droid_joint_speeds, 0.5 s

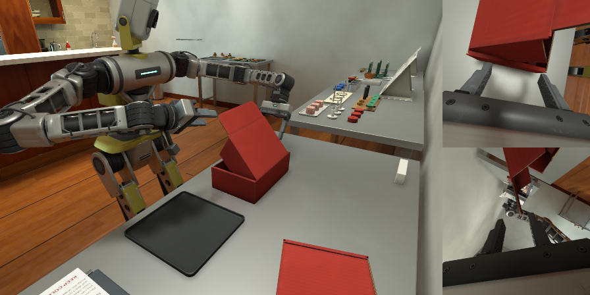R joints 65 63 -67 112 138 -37 78, 448 -89 1060, 21 95 -24, -78 1 -63, 40. L joints 70 51 -69 82 104 -79 -64, 505 218 921, 0 -50 -87, -100 1 0, 80. Torso joints 397. Base. Camera 904 -662 1301, -53 74 -42, 82 57 -1

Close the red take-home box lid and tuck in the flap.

[0.00, -0.08, -0.04, -0.01, -0.07, 0.08, 0.01, 0.66, -0.03, -0.04, -0.01, -0.04, -0.02, 0.03, -0.04, 0.27, 0.000, 0.000, 0.000, 0.000]
